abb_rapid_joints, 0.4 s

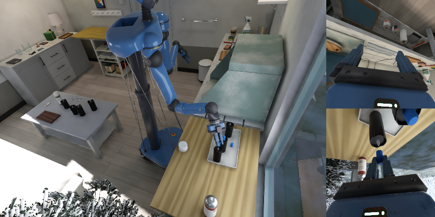R joints 34 15 104 -18 -89 30, 478 -570 1058, 21 -52 -83, 93 37 0, 17. L joints 76 1 120 35 -108 -61, 288 541 1050, 57 0 -82, 0 100 0, 94. Torso joints 801. Base. Camera 318 -1286 1993, -16 73 -66, 99 11 -12
T_ROB_R: MoveAbsJ [34.1,14.7,103.7,-18.4,-89.2,29.6], vmax, fine, tool0;
T_ROB_R: g_MoveTo 17.0;
T_ROB_L: MoveAbsJ [75.9,1.1,119.7,35.3,-107.8,-60.9], vmax, fine, tool0;
T_ROB_L: g_MoveTo 94.0;
Set_torso [801.4];
Set_base [0.0,0.0,0.0];

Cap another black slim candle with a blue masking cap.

T_ROB_R: g_MoveTo 8.7;
Set_base [-0.1,0.0,0.0];
